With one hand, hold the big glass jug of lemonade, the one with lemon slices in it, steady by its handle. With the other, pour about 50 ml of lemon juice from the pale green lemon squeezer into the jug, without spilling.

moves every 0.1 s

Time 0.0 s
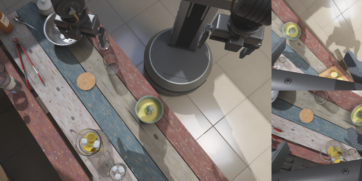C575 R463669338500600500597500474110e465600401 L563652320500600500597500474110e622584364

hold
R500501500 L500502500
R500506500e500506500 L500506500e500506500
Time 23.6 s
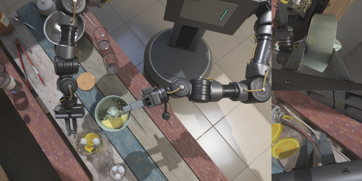C575 R436746268502550413400499497014e443688387 L491707288406502465508404475042e619720307

hold
hold
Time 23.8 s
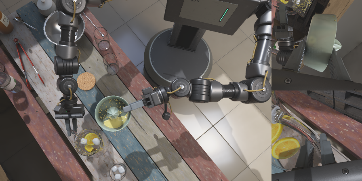C575 R436746268502550413400499497014e443688387 L491707288406502465508404475042e619720307

hold
hold
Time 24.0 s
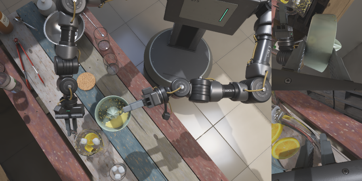C575 R436746268502550413400499497014e443688387 L491706288406502465508404475042e619720307

hold
hold
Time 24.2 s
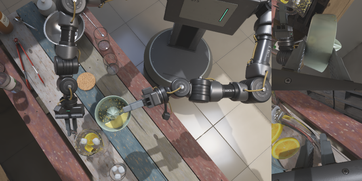C575 R436746268502550413400499497014e443688387 L491706288406502465508404475042e619720307

hold
hold
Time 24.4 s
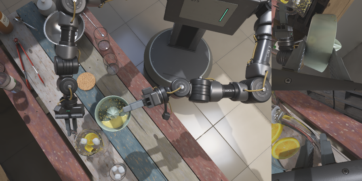C575 R436746268502550413400499497014e443688387 L491706288406502465508404475042e619720307

hold
hold
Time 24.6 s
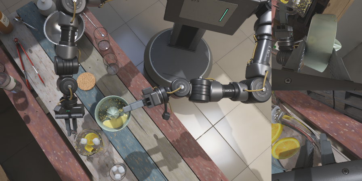C575 R436746268502550413400499497014e443688387 L491706288406502465508404475042e619720307

hold
hold
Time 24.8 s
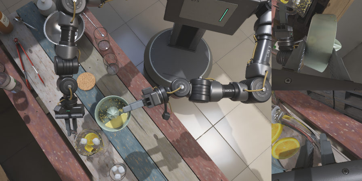C575 R436746268502550413400499497014e443688387 L491706288406502465508404475042e619720307

hold
hold
